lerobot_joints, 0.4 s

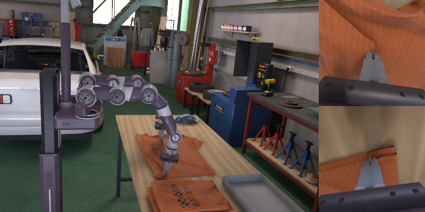R joints 13 84 -12 81 -4 36 -100, 489 -296 849, -16 0 -99, -99 0 16, 3. L joints 1 92 -17 65 1 39 -91, 583 200 853, 0 -1 -100, 100 1 0, 3. Torso joints 841. Base. Camera 56 -1736 1654, 24 93 -27, 97 -23 7
{"right_j1.pos": 12.9, "right_j2.pos": 84.3, "right_j3.pos": -12.2, "right_j4.pos": 80.5, "right_j5.pos": -3.6, "right_j6.pos": 36.5, "right_j7.pos": -99.9, "right_grip.pos": 3, "left_j1.pos": 1.4, "left_j2.pos": 92.4, "left_j3.pos": -17.3, "left_j4.pos": 65.3, "left_j5.pos": 0.6, "left_j6.pos": 39.3, "left_j7.pos": -91.4, "left_grip.pos": 3, "t1.pos": 840.7, "forward.pos": 0.0, "left.pos": 0.0, "turn_left.pos": 0.0}

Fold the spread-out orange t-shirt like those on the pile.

{"right_j1.pos": 12.8, "right_j2.pos": 85.0, "right_j3.pos": -12.4, "right_j4.pos": 79.4, "right_j5.pos": -3.6, "right_j6.pos": 37.3, "right_j7.pos": -99.8, "right_grip.pos": 0, "left_j1.pos": 1.4, "left_j2.pos": 93.2, "left_j3.pos": -17.4, "left_j4.pos": 63.8, "left_j5.pos": 0.5, "left_j6.pos": 40.2, "left_j7.pos": -91.4, "left_grip.pos": 1, "t1.pos": 840.7, "forward.pos": 21.0, "left.pos": 0.0, "turn_left.pos": 0.1}
